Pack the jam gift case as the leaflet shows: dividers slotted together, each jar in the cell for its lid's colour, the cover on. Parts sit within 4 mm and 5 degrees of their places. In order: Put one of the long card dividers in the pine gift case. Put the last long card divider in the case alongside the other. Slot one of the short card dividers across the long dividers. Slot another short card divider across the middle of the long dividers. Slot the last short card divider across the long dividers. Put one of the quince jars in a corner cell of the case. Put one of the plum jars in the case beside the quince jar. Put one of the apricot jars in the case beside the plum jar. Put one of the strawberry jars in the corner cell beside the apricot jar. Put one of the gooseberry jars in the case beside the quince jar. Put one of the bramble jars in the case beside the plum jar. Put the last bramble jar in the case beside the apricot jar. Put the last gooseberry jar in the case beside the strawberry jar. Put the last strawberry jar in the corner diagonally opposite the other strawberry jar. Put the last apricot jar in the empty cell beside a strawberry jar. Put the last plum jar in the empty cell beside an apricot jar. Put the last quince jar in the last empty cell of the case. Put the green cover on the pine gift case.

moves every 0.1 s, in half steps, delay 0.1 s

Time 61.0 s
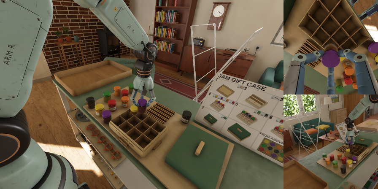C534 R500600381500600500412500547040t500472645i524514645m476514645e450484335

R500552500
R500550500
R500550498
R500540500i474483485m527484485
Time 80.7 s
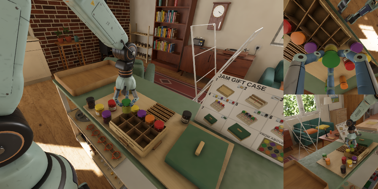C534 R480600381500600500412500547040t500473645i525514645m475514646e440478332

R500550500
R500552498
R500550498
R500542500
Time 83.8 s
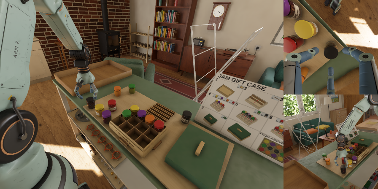C534 R421609411500600500412500547072t500456647i538522647m462522647e423484351

R500522500t500512500i490494500m511494500
R500540498t500512500i490494500m511494500
R500542498t500512500i489494500m511494500
R500532498t500504499i495497499m506497498
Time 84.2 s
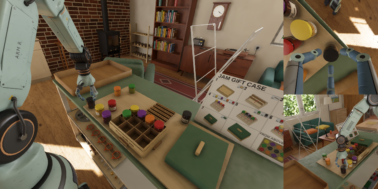C534 R421613411500600500412500547052t500467647i530517647m470517647e423486354

R500518498t500512496i485491494m515491494
Rt500518493i478487489m522487489
Rt500519492i476486488m524486488
Rt500520492i475486488m524486488
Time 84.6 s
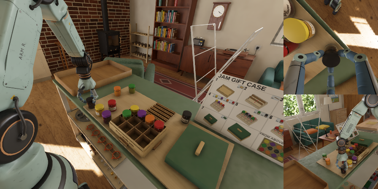C534 R421617411500600500412500547040t500472646i525514646m476514646e423487356

R500498500t500519492i476486488
R500474500
R500444500
R500414500
R504400496
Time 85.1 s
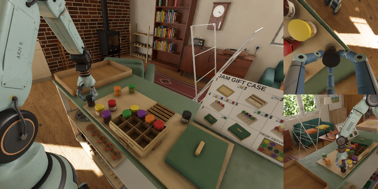C534 R421609411500600500412500547040t500473646i525515646m476514646e423483349

R533416482t500518493m523487489
R564442464
R585472451
R593492447
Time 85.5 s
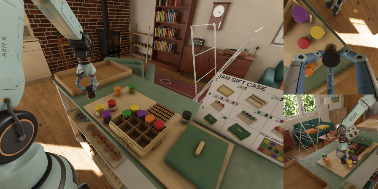C534 R430593405500600500412500547040t500472646i525515646m476514646e426477336

R595502445i477486489
R595504443
R595504443
R595504445
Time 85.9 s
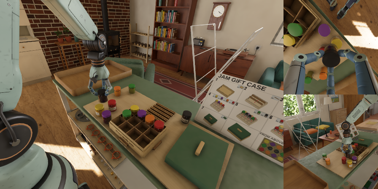C534 R448593395499600500412499547040t500472646i525514646m476514646e429475331

R597504446t500517493i478486489m522488490
R595504445
R595502443
R595502445
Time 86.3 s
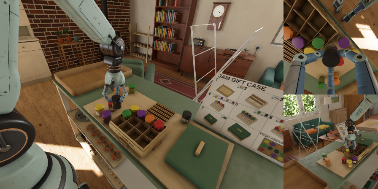C534 R469594383499600500412499547040t500472646i525514646m476514646e434475328

R589504449
R575504458
R546502475
R515500491
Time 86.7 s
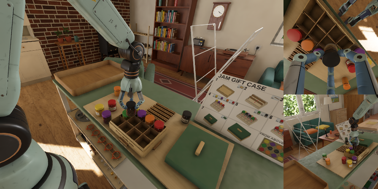C534 R490595371499600500412499547040t500472646i525514646m476514646e440477327

hold
hold
R502522500
R502544500
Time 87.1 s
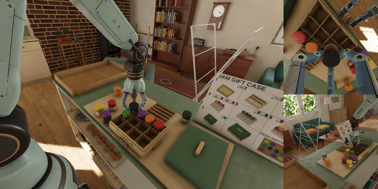C534 R490595371500600500412500547040t500472646i525514646m476514646e440477327

R502554500
R500552500
R500552500
R500550500i478487489m521488490
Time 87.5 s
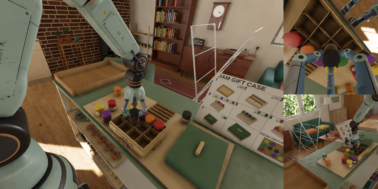C534 R490606371500600500412500547040t500472646i525514646m476514646e446480331

R498540500
R498528500
R500514500
hold
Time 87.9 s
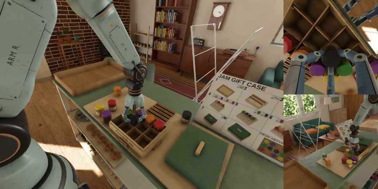C534 R490615371500600500412500547040t500472646i525514646m476514646e451484336

hold
Rt500513495i483490493m516491493
R500500500t500504498i494497498m506497498
Rt500499500i501500500m499500500
R502496500t500497500i503501500m497501500
R506474500t500495500i504502500m496502500
R518454503t500485500i512507500m487508500
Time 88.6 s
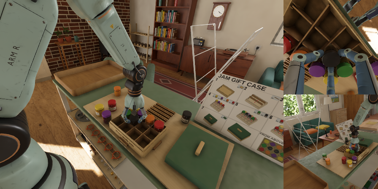C534 R490615371500600500412500547045t500470646i527515646m474515646e450484336

R553460511t500487500i513508500m489507500
R589480517i508506500m492505500
R609496520i502502500
R613502523
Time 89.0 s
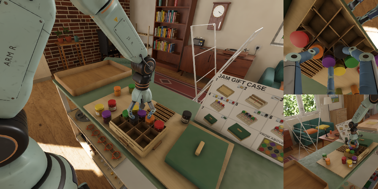C534 R505607374500600500412500547072t500456646i539523646m463522646e456487336

R609504522
R609504520
R611504520
R611504520
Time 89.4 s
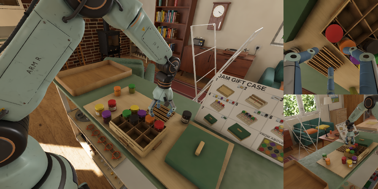C534 R529608378499600499412500547072t500456646i539522646m463522646e470499340

R609504520
R609504522502500498500
R603504520
R587502517
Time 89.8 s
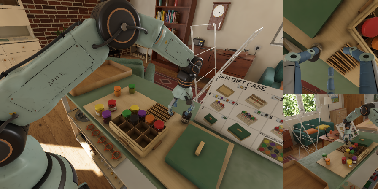C534 R553609383499600500412499547072t500456646i539522646m463522646e484518343

R552502509
hold
hold
R500498502
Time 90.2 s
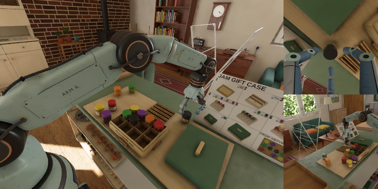C534 R562609385499600500412500547072t500456646i539522646m463522646e488526344

hold
hold
R500522500t500505500i495497500m505497500
R502542500t500511500i490494500m510494500
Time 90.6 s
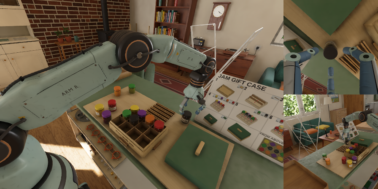C534 R562609385500600500412500547072t500456646i539522646m463522646e488525344

R504544502t500511500i490494500m510494500
R502532502t500511500i490494500m510494500
R500516500t500501500i497498499m503498499
Rt500509498i487493496m512493496
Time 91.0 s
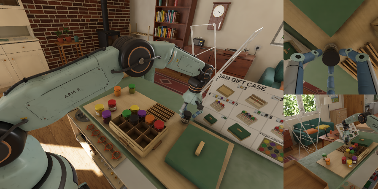C534 R562618385500600500412500547046t500469646i527516646m474515646e490530345

Rt500502500i497498499m503498499
Rt500511497i486492495m514492495
R500496500t500519492i476486488m524486488
R500474500t500524489i470483483m529483483
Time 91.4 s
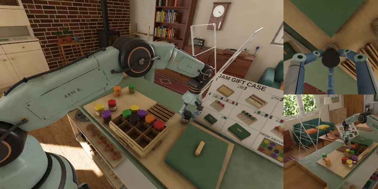C534 R562617385500600500412500547041t500471646i525514646m476513645e490529345

R500444500t500523490i471484484m528484484
R500416500m528485484
R494402498i472484484
R467414488t500521491m528485485
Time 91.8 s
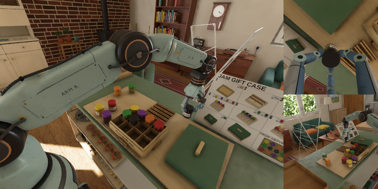C534 R562601385500600500412500547040t500472645i525515646m476513645e487523343

R433440474
R410470467i473484485m527485485
R400490462
R398502462
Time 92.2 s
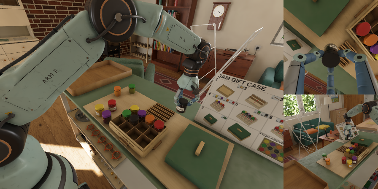C534 R545594378501600501412500547040t500472645i525514646m476513645e473501338

R398502460
R398502460
R398502462
R400502462m527486485
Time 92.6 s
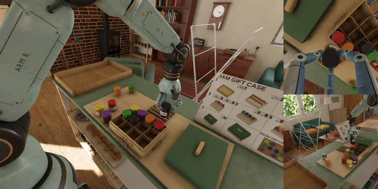C534 R522595370501600501412500547040t500472645i525514646m476513645e458486332

R402502462
R408502465
R422502471
R453502483
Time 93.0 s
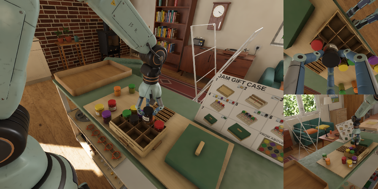C534 R502595362501600501412500547040t500472645i525514646m476513645e445478325

hold
hold
hold
R502520500
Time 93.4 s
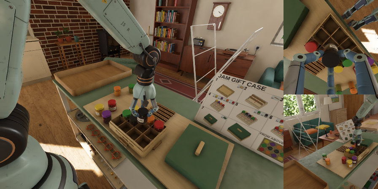C534 R501596361500600500412500547040t500472645i525514646m477514645e444477325

R502542500498500502500
R502554500
R502554502
R500552500
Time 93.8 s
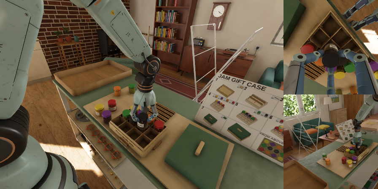C534 R501605361499600499412500547040t500472645i525514646m477514645e449480328

R500550500
R500540500
R498530500
R498514500
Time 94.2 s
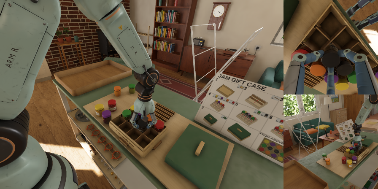C534 R501616361499600499412500547040t500472645i525514646m477513645e456485332

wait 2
Rt500516494i479488490m521490490
Rt500505498i492496497m508496497
Rt500499500i501500500m499500500
R502496500t500497500i502501500m497501500
R500476500t500495500i504502500m496502500
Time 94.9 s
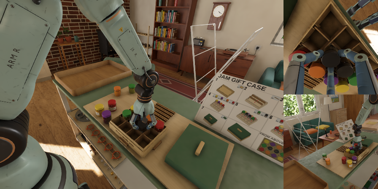C534 R501616361499600499412500547045t500469646i527515646m475514646e456485332

R500456508t500486500i512507500m487508500
R492458542t500488501m488507501
R484474577500500500500
R482488597i503502501
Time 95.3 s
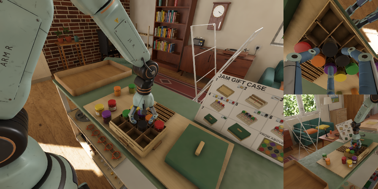C534 R499608370500600499412500547070t500457646i538522646m463521646e451483333

R482498601
R480502599
R478502601
R480502601
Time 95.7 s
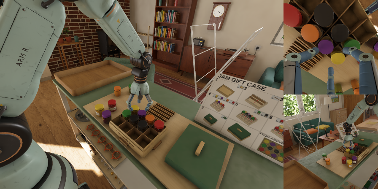C534 R495607392500600499412500547072t500456647i539522647m462522646e451488343

R480504601
R480502599
R480502599
R480502601
